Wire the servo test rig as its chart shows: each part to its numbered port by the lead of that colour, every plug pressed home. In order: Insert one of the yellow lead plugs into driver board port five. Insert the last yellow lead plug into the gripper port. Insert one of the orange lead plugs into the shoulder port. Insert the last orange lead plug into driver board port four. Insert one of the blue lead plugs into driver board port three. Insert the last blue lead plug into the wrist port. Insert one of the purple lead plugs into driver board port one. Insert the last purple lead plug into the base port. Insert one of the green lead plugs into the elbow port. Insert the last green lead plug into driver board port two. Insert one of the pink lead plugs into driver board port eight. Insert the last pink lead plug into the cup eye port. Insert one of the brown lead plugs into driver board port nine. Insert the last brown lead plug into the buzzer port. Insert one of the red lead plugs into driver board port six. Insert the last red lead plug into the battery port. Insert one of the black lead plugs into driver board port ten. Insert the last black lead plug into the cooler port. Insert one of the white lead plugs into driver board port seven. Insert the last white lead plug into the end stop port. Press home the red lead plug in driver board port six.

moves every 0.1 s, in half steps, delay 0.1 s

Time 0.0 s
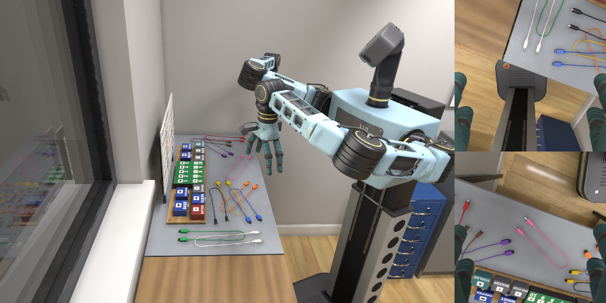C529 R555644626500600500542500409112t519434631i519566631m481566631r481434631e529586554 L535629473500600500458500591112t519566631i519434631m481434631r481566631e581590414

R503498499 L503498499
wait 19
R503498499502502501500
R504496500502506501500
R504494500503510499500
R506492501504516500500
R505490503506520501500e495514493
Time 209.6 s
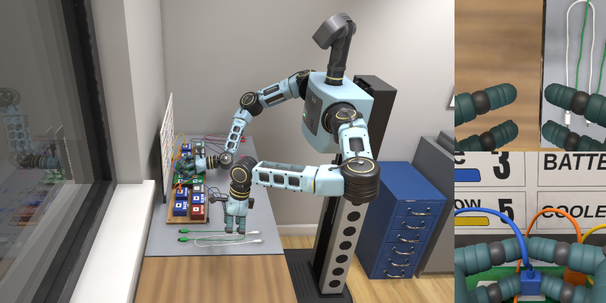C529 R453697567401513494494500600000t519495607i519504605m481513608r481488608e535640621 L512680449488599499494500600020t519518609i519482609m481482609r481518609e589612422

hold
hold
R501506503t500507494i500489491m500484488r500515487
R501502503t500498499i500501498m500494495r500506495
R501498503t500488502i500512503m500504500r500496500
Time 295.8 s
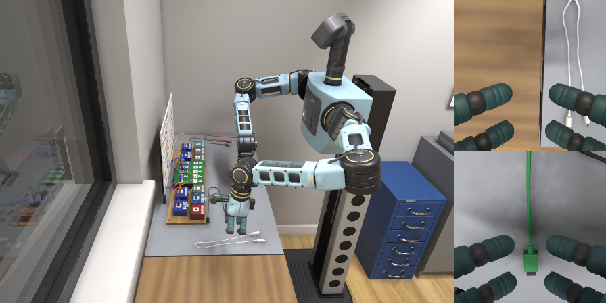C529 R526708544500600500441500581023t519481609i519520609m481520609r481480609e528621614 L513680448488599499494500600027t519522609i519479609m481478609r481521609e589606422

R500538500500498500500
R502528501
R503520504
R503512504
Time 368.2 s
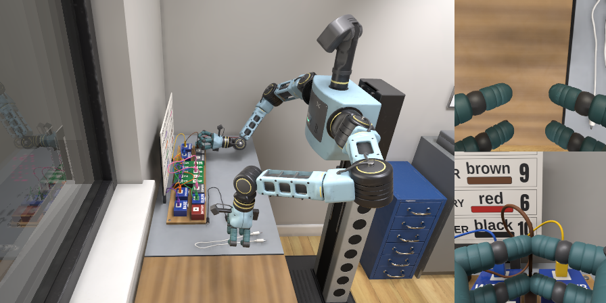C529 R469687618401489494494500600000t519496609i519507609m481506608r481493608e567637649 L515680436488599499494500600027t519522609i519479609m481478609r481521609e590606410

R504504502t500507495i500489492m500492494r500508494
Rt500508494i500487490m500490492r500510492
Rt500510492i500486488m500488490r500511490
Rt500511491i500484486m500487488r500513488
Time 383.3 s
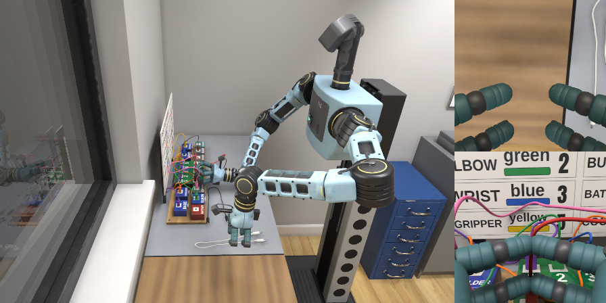C529 R472691549401487494494501600000t519496609i519507609m481506608r481494608e555659611 L515680436488599499494500600027t519522609i519479609m481478609r481521609e590605410

R501512503r500515485
R501508503t500506492i500488488m500490490r500509490
R501504503t500493498i500502497m500503498r500496498
R505500503t500485500i500513500m500513501r500486501
R516496503t500486501i500516501m500515502r500484502
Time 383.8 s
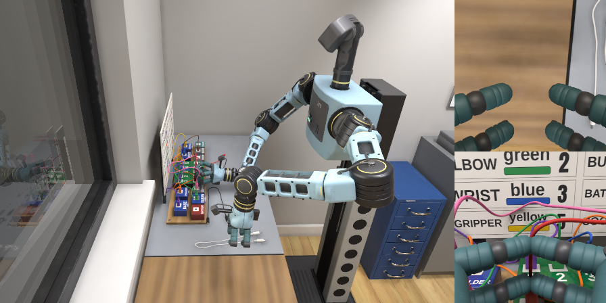C529 R472691549401488494494501600000t519493607i519507607m481507607r481493606e555659612 L515680436488599499494500600027t519522609i519479609m481478609r481521609e590606410

R531490504t500489502i500513502m500516503r500486503
R554488504i500506501m500507501r500494501
R573488506m500502500
R588486507t500499500
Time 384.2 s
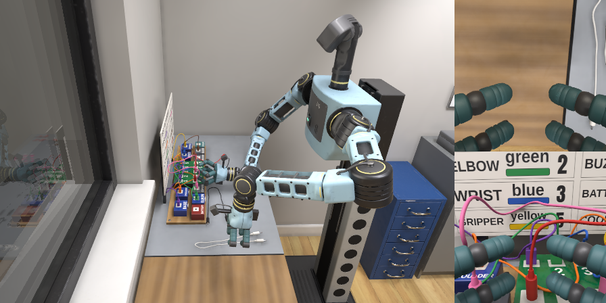C529 R476690549401488494494501600025t519480609i519521609m481522609r481478609e556659615 L515680436488599499494500600027t519522609i519479609m481478609r481521609e590606410

R592482507e523502531
R577474506m500499500
R557468506
R542464505
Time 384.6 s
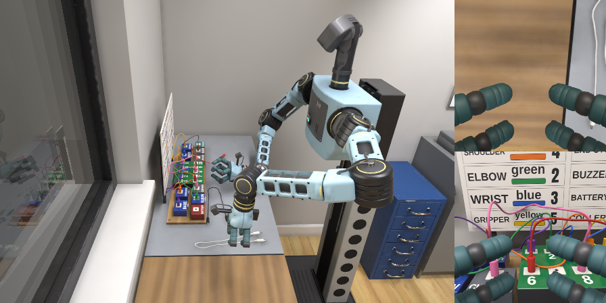C529 R492687550401489494494501600026t519479609i519521609m481522609r481478609e561659621 L515680436488599499494500600027t519522609i519479609m481478609r481521609e590606410

R537464502
R531470504
R525478503
R514488503
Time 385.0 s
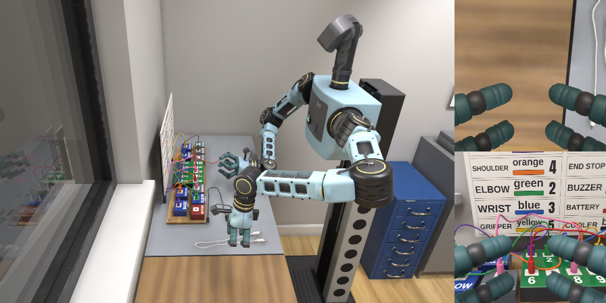C529 R498681551401489494494501600026t519479609i519521609m481521609r481478609e562659624 L515680436488599499494500600027t519522609i519479609m481478609r481521609e590605410

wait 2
R501498503
hold
B500500501
B500500510
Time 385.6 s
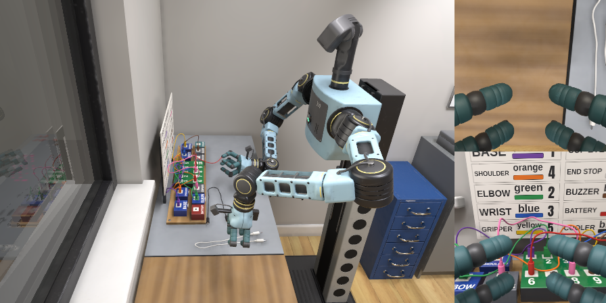C529 R500679551401488494494501600026t519479609i519521609m481521609r481478609e563658625 L515680436488599499494500600027t519522609i519479609m481478609r481521609e590605410

B500500526
B500500543
B500501555
B500501562
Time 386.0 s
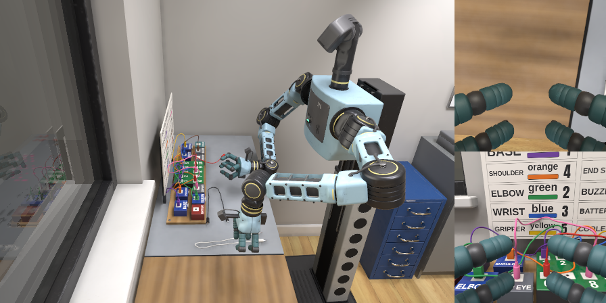C529 R499679543402488487487501599026t519479609i519521609m481521609r481478609e557658621 L522680429488599498487500599027t519522609i519479609m481478609r481521609e599605408

B501500563
B501500557
B500501546
B500501530
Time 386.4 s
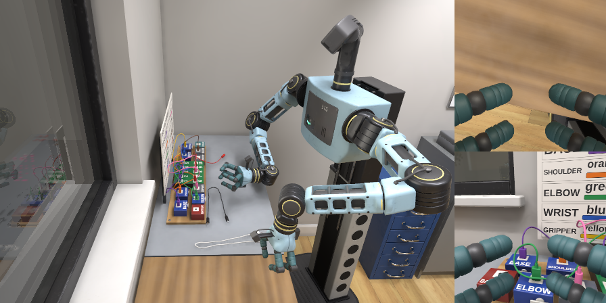C529 R500679521405488470469501595026t519479609i519521609m481521609r481478609e542658608 L543680413488599497469500595027t519522609i519479609m481478609r481521609e623606407

hold
hold
hold
hold
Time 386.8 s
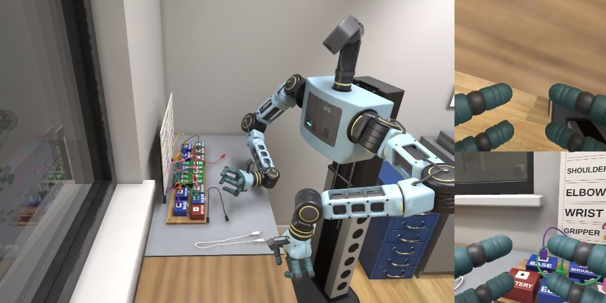C529 R501679514407488465464501593026t519479609i519521609m481521609r481478609e539658604 L550680409489599496464500593027t519522609i519479609m481478609r481521609e630605407

hold
R502498505500498500500t500501500i500499500m500499500r500501500
R496496527504492495500t500502499i500497499m500497499r500503499
R488494552509484491500t500506497i500492496m500492496r500508496
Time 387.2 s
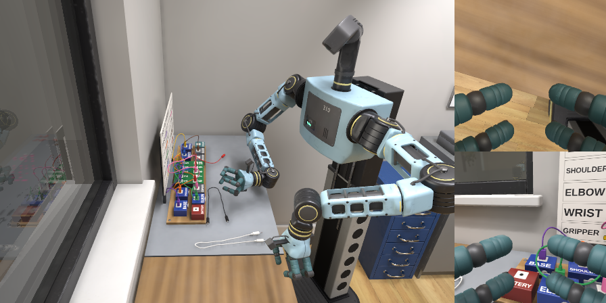C529 R501679515407488464464501593026t519479609i519521609m481521609r481478609e539658604 L550680409489599496464500593027t519522609i519479609m481478609r481521609e630605407

R482492582518470482500t500502499i500497499m500497499r500503499
R481492600523460476500t500505497i500492496m500493496r500507496
R482494607527456471500t500499502i500502502m500502502r500499502
R484496606527456471500r500498502
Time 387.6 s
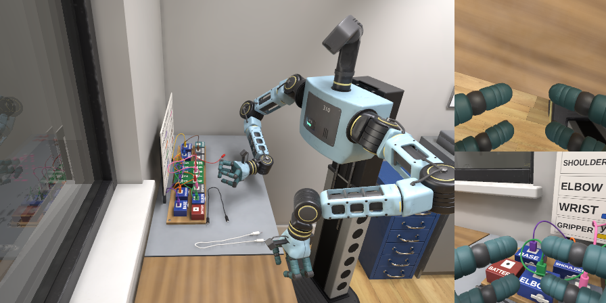C529 R498679526413501450450497586016t519483607i519515607m481516607r481484607e537646622 L550680409489599496464500593027t519522609i519479609m481478609r481521609e630605407

R488500603528460469500
R490502602528464469500
R492506607531470468500
R493510615534474467500
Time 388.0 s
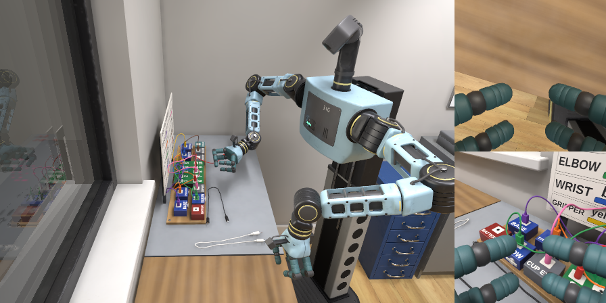C529 R496679544431526433429494570019t519482609i519517609m481518609r481482609e545621643 L550680409489599496464500593027t519522609i519479609m481478609r481521609e630605407

R494514626538478467500
R496518636542482469500
R499524644546486469500
R501530645549490468500
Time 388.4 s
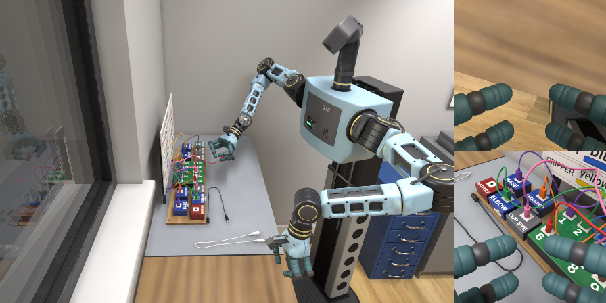C529 R495682565448553433419495558020t519482609i519518609m481518609r481482609e558604651 L550680409489599496464500593027t519522609i519479609m481478609r481521609e630605407

R504538642554492466500
R507542637557492465500e499464493
R510548625560494463500e487488494
R511550614562494459500
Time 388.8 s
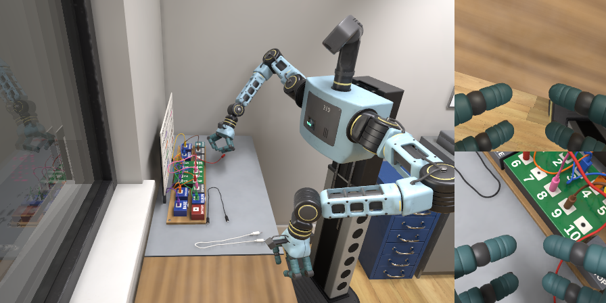C529 R497689590465580451414494551020t519482609i519518609m481518609r481482609e562594651 L550680409489599496464500593027t519522609i519479609m481478609r481521609e630606407

R512556599565496458500
R511558583562496459500
R510556563552498467500
R508550539538498476500
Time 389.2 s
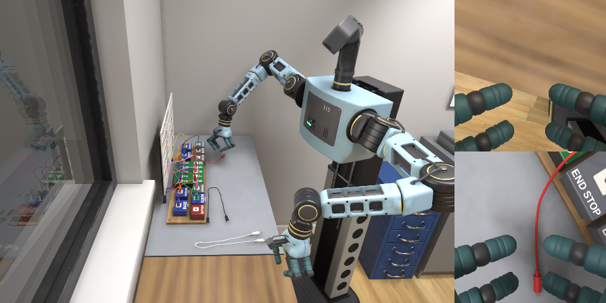C529 R499699609489598483411498546020t519482609i519518609m481518609r481482609e557598650 L550680409489599496464500593027t519522609i519479609m481478609r481521609e630605407

R506534521522500486500
hold
hold
hold
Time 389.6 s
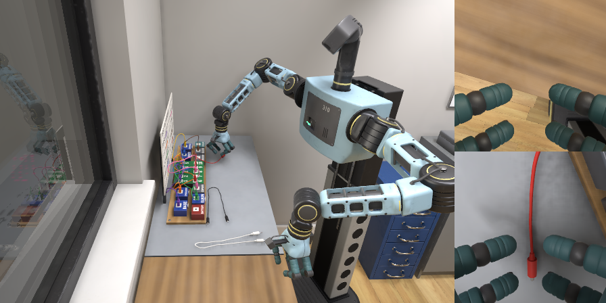C529 R500706614500600499411500546020t519482609i519518609m481518609r481482609e553606649 L550680409489599496464500593027t519522609i519479609m481478609r481521609e630605407

R500500500
R500504500
R499524502
R498544504
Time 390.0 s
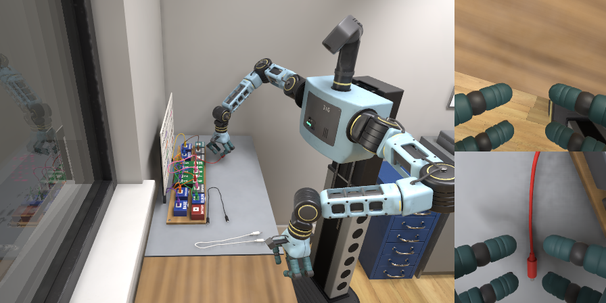C529 R500706614500600500411500546020t519482609i519518609m481518609r481482609e552606648 L550680409489599496464500593027t519522609i519479609m481478609r481521609e630605407

R499550502
R499542502502502501500
R502530501
R502520501
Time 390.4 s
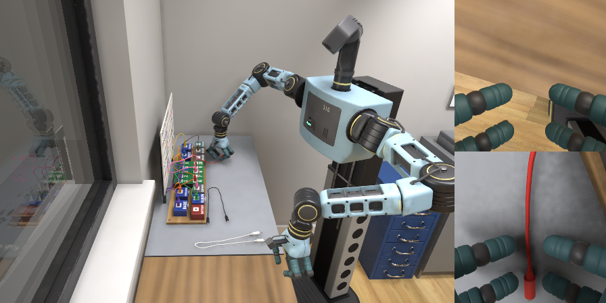C529 R500714615500600500411500546020t519482609i519518609m481518609r481482609e550612647 L550680409489599496464500593027t519522609i519479609m481478609r481521609e630605407

R502510501
R502508501
R502508501
Rt500499501
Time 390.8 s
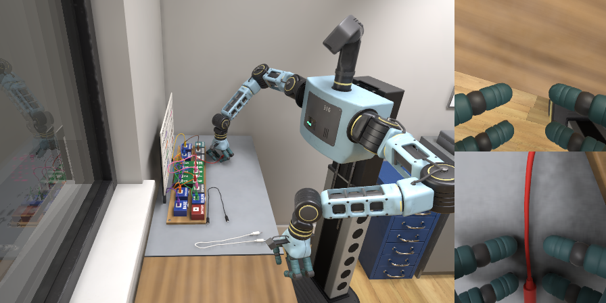C529 R500716615500600500412499547019t519483608i519518608m481518608r481482608e550613647 L550680409489599496464500593027t519522609i519479609m481478609r481521609e630605407

Ri500501501r500500501
Rt500504501i500496501m500496501r500504501
R502506501
Rt500504501i500496501m500496501r500504501
Rt500504501i500496501m500496501r500504501
Rt500504501i500496501m500496501r500504501
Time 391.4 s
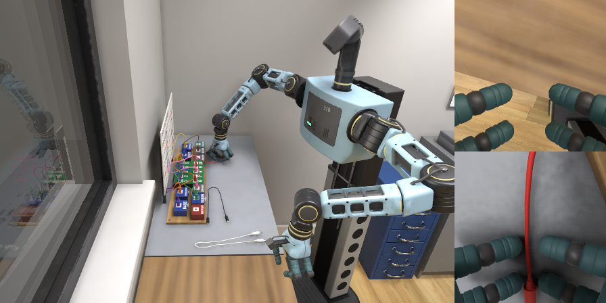C529 R500716614500600500412499547011t519487608i519514608m481514608r481486608e550613647 L550680409489599496464500593027t519522609i519479609m481478609r481521609e629605407

Rt500504501i500496501m500496501r500504501
Rt500504501i500496501m500496501r500504501
R502504501t500504501i500496501m500496501r500504501
Rt500504501i500496501m500501501r500499501
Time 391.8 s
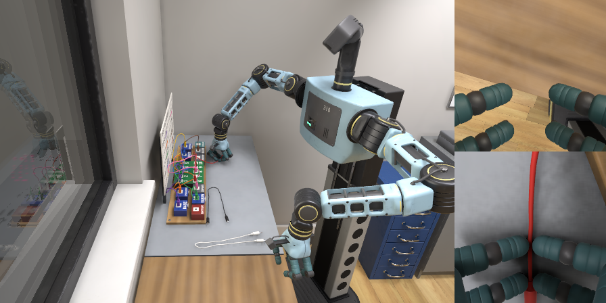C529 R500716614500600500412499547001t519492609i519509609m481509609r481491609e550613647 L550680409489599496464500593027t519522609i519479609m481478609r481521609e630605407

R501506503t500505500i500495500m500501500r500499500
Rt500505500i500495500
Rt500501499i500499499m500499499r500501499
R501506503t500505495i500491493m500491494r500509494
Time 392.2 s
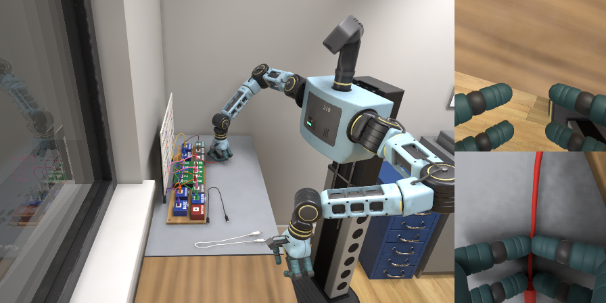C529 R500715614499600500412499547000t519495610i519508610m481510609r481490609e550613647 L550680409489599496464500593027t519522609i519479609m481478609r481521609e629605407

Rt500510490i500485486m500484487r500516487
Rt500513488i500481482m500481483r500519483
R504502502t500511490i500483485m500484486r500516486
Rt500509493i500486488m500489491r500512490
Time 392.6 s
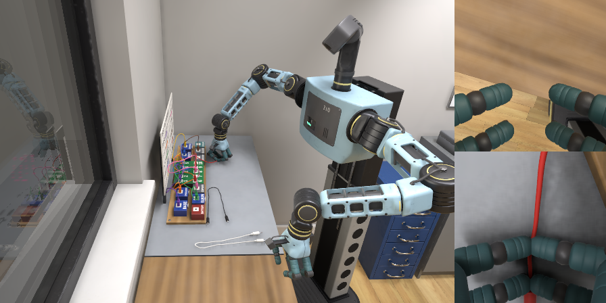C529 R499716615500600500412499547000t519496608i519506608m481506606r481494607e550613647 L550680409489599496464500593027t519522609i519479609m481478609r481521609e630605407

Rt500507495i500488492m500491494r500509493
Rt500506496i500491494m500494496r500507495
Rt500504498i500494497m500496499r500504498
Rt500502499i500496498m500499500r500502499
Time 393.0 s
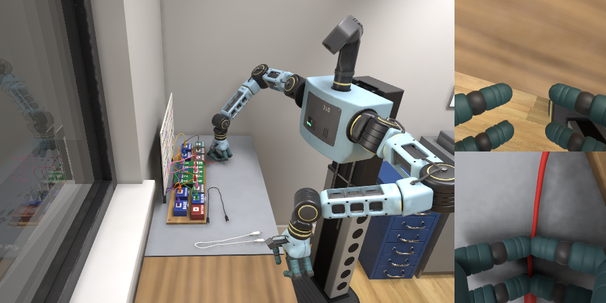C529 R500716615500600501412499547000t519495608i519506608m481506607r481494607e550613647 L550680409489599496464500593027t519522609i519479609m481478609r481521609e630605407

hold
R502504501
R502506501
hold
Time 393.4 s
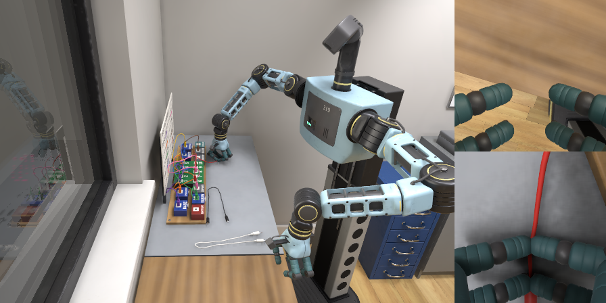C529 R500716615500600501412499547000t519495609i519507609m481506607r481494607e550613647 L550680409489599496464500593027t519522609i519479609m481478609r481521609e630605407

hold
R504486495
R506466487496500503500
R503446475483504516500
